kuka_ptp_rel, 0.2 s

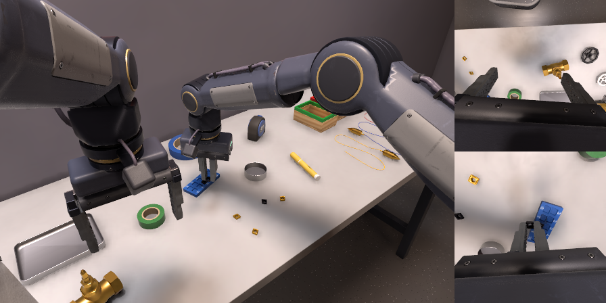R joints -19 72 -9 44 -15 66 62, 662 -46 54, 8 -3 -100, 65 76 3, 12. L joints -20 21 -6 101 -19 64 23, 437 164 205, 0 0 -100, 0 100 0, 110. Torso joints 503. Camera 100 189 540, 73 -38 -57, -47 -88 -3

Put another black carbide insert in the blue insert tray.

R: PTP_REL {A1 1.70, A2 6.44, A3 -2.14, A4 -12.49, A5 2.03, A6 6.08, A7 9.68}
R: GRIP(9.5)
